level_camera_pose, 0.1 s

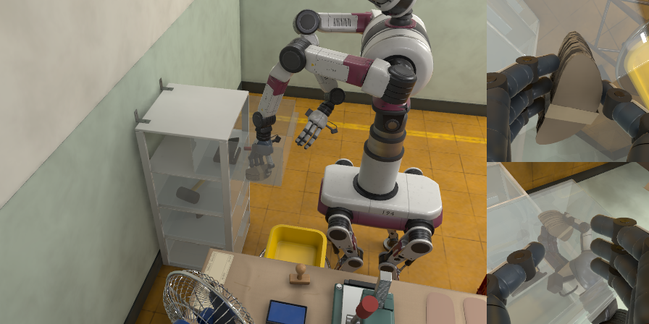R 224 1080 1460, -59 64 -49, 5 -58 -82, 42, tips 0 -30 145, 23 29 147, 0 29 147, -23 29 147. L 60 1184 1411, -2 98 -17, 59 -12 -79, 38, tips 0 34 145, 23 -16 146, 0 -22 147, -23 -28 147. Camera 1882, -1 63 78, 100 2 0
R556770615441564451505442418042t500500500i500500500m500500500r500500500 L515796603498598483559488421038t500500500i500500500m500500500r500500500

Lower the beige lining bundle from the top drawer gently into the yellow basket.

L515792603497598483560488421023t500486497i500508497m500508498r500506498
